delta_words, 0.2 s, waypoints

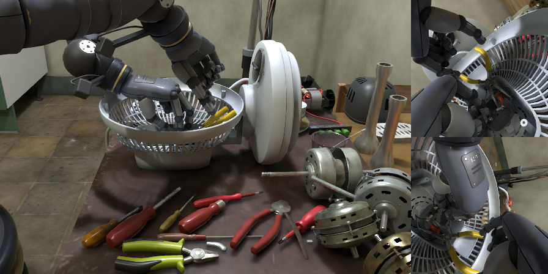R 13 268 665, 53 83 -17, 2 18 98, 47, tips 15 4 124, 15 90 126, 7 43 74, -10 40 66, -21 39 60. L -49 347 705, 40 92 3, -92 39 6, 0, tips 14 -39 122, 23 -49 124, 6 -58 125, -10 -41 60, -22 -40 55. Camera 396, 1 45 89, 100 -2 0

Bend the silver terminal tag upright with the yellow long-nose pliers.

R right 2 down 3 away 3 tipnear 1 ccw 2 open 8t500494500i500506500m500500500r500500500l500500500 L left 1 down 15 away 2 tipleft 1t502501501i500501500m500506498r500500500l500500500
